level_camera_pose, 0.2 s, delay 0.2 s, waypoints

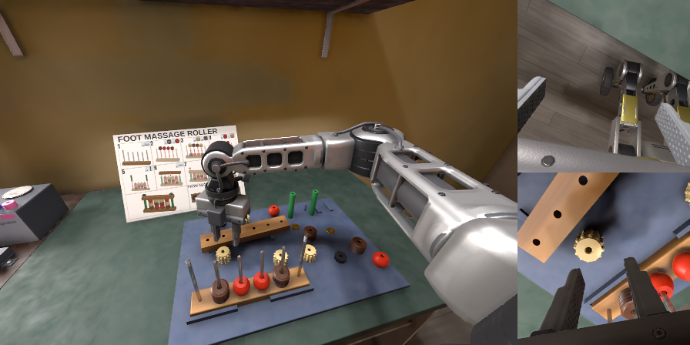R -79 374 318, -1 100 -7, 96 -1 -28, 41. L -366 199 -5, 0 100 0, 88 0 48, 110. Base. Camera 1216, 0 51 86, 100 0 0
R480593329499600493596499472041 L409550249500600500588500548110 B500500500

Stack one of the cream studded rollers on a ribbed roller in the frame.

R476600331500600499596499472041 B500500499
